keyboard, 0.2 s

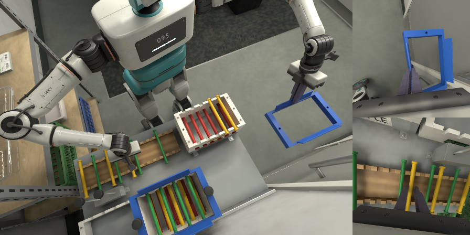R -273 876 133, -16 98 -6, -91 -17 -38, 21. L 498 734 367, 13 94 -32, 36 -34 -87, 5. Base. Camera 912, -4 93 37, 100 4 0

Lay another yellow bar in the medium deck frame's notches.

R> a1 f8 L> x5
